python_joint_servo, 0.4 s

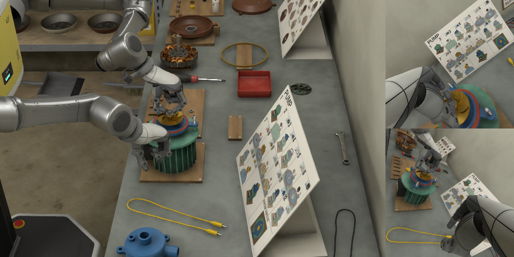R joints 94 91 -106 125 91 -30 7, 576 -327 225, 0 0 -100, 72 70 0, 13, tips 15 30 134, 16 71 135, 7 47 81, -11 43 72. L joints 77 29 -78 116 44 -96 106, 592 -49 187, -1 -1 -100, -100 -8 1, 5, tips 17 -36 122, 18 -67 124, 7 -47 79, -11 -44 71. Torso joints 724. Base. Camera 798 -1569 1246, -7 80 -59, 100 6 -4
right.servo_j([1.645, 1.589, -1.842, 2.176, 1.595, -0.519, 0.116])
right.gripper.move(0.013)
right.move_thumb(0.015, 0.030, 0.134)
right.move_index(0.016, 0.071, 0.135)
right.move_middle(0.007, 0.047, 0.081)
right.move_ring(-0.011, 0.043, 0.072)
left.servo_j([1.349, 0.510, -1.363, 2.028, 0.761, -1.683, 1.844])
left.gripper.move(0.005)
left.move_thumb(0.017, -0.036, 0.122)
left.move_index(0.018, -0.067, 0.124)
left.move_middle(0.007, -0.047, 0.079)
left.move_ring(-0.011, -0.044, 0.071)
torso.move(0.724)
base.move(0.000, 0.000, 0.000)

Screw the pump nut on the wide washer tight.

right.servo_j([1.646, 1.589, -1.841, 2.177, 1.593, -0.519, 0.118])
right.move_index(0.016, 0.072, 0.135)
right.move_middle(0.007, 0.047, 0.080)
left.servo_j([1.375, 0.483, -1.380, 2.007, 0.791, -1.748, 1.943])
left.gripper.move(0.000)
left.move_thumb(0.018, -0.039, 0.122)
left.move_index(0.019, -0.062, 0.124)
left.move_middle(0.007, -0.047, 0.080)
